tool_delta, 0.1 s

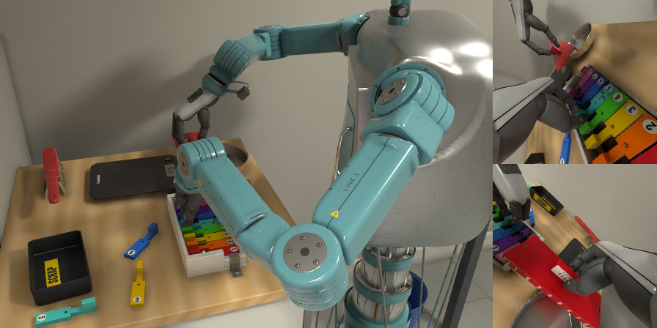R -125 536 1036, 0 100 0, -96 0 -29, 8, tips 15 34 125, 24 57 125, 7 57 126. L -123 598 821, -17 98 -5, 29 0 -96, 2, tips 15 -34 124, 16 -59 125, 6 -43 74. Base. Camera 641, 0 49 87, 100 0 0

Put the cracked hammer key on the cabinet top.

R500500500500500500492t500507498i500498499m500496498 L500500501500500500498t500498500i500503500m500500500 B500500500
